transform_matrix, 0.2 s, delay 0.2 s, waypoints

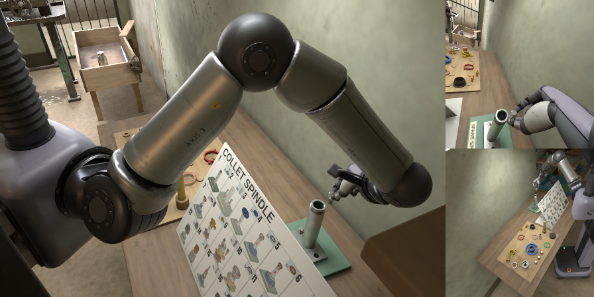R 384 -404 243, -5 42 -91, 99 13 0, 2, tips 13 29 104, 13 50 105, 5 37 58, -9 35 52. Base. Camera -122 -456 730, 66 42 -62, 53 -85 -1
matrix: -0.115 0.992 -0.049 0.384 0.899 0.125 0.419 -0.404 0.421 0.004 -0.907 0.243; gripper: 0.002; thumb: 0.013 0.029 0.104; index: 0.013 0.050 0.105; middle: 0.005 0.037 0.058; ring: -0.009 0.035 0.052
base: 0.000 0.000 0.000

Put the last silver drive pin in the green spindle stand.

matrix: -0.117 0.992 -0.055 0.355 0.899 0.129 0.419 -0.450 0.423 0.000 -0.906 0.158; gripper: 0.000; thumb: 0.014 0.032 0.104; index: 0.013 0.047 0.105; middle: 0.005 0.037 0.057
base: 0.000 -0.001 -0.001
